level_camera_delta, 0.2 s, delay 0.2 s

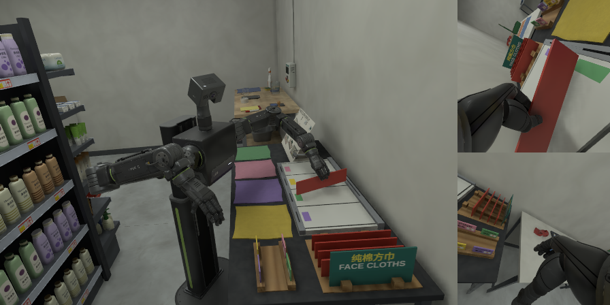R -109 465 707, 0 100 0, 85 0 -52, 81, tips 13 -10 103, 18 89 104, 3 90 105, -11 90 102, -24 88 86. L 392 677 1269, 37 93 -2, 2 1 100, 0, tips 14 -34 104, 14 -48 106, 3 -45 106, -10 -57 103, -24 -54 92. Base. Camera 782, -4 37 93, 100 10 0

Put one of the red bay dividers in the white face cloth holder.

R500500500500500500500 L502504597501500500500t500480490i502515494m502507496r500500500l500500500 B500500500
